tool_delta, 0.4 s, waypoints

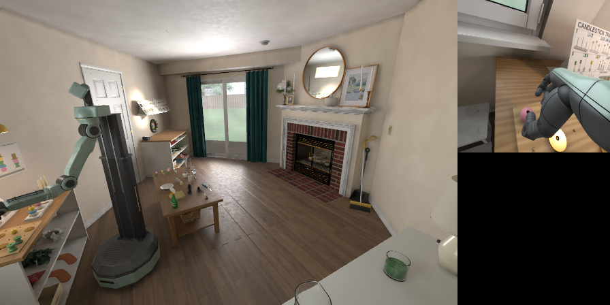R -1483 775 879, -6 95 -31, -98 0 18, 28, tips 22 24 129, 22 89 130, 8 52 89, -13 48 80. Base. Camera 853, -1 29 96, 100 4 0

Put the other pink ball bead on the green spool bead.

R501497522500501500501t500500500i500499500m500500500r500500500
